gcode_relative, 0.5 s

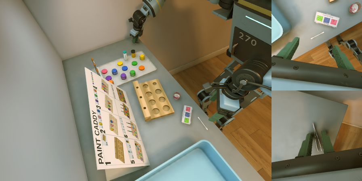R 445 -657 14, 13 -25 -96, -88 -47 1, 24. L 460 138 170, 9 -9 -99, -69 -72 0, 86. Base. Camera 818 270 683, -19 -56 -80, -90 43 -8

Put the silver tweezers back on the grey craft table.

T1 G91 G1 X0.0 Y0.0 Z0.0 A0.0 B0.0 C0.0 S33.8
